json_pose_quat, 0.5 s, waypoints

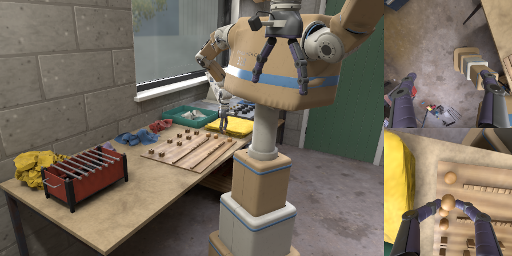R -155 -529 71, 0 0 -100, 81 59 0, 22, tips 0 -19 145, 0 20 146. L 320 360 560, 0 0 -100, 0 -100 0, 126, tips 0 75 146, 0 -74 147. Base. Camera 780 822 672, -44 -83 -34, -89 46 1
{"right": {"position": [-0.155, -0.529, 0.071], "rotation": [0.001, 0.453, 0.891, 0.000], "gripper": 0.022, "thumb": [0.000, -0.019, 0.145], "index": [0.000, 0.020, 0.146]}, "left": {"position": [0.320, 0.360, 0.560], "rotation": [0.001, -1.000, 0.000, 0.001], "gripper": 0.126, "thumb": [0.000, 0.075, 0.146], "index": [0.000, -0.074, 0.147]}, "base": [0.000, 0.000, 0.000]}

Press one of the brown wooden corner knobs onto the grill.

{"right": {"position": [-0.156, -0.529, 0.070], "gripper": 0.007, "thumb": [0.000, 0.012, 0.128], "index": [0.000, -0.026, 0.117]}, "left": {"position": [0.318, 0.360, 0.560]}, "base": [0.044, 0.010, 0.059]}
